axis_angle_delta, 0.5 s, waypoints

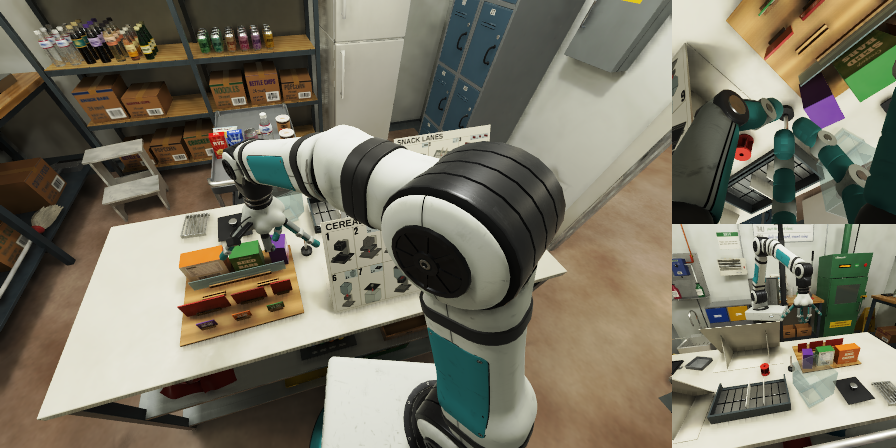R 415 387 252, 1 1 -100, 97 24 1, 15, tips 0 -15 146, 113 -36 129, 9 12 147, -9 13 146, -113 -37 129. Base. Camera 19 194 793, 65 4 -76, 7 -100 0

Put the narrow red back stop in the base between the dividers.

position: -2.0 0.1 -14.3; rotation: -0.05 0.12 0.99 6.2; gripper: 1.5; thumb: 0.0 -0.1 0.0; index: 0.0 -0.1 0.0; middle: 0.0 0.1 0.0; ring: 0.0 0.0 0.0; little: 0.0 0.0 0.0
base: 0.0 0.0 0.0
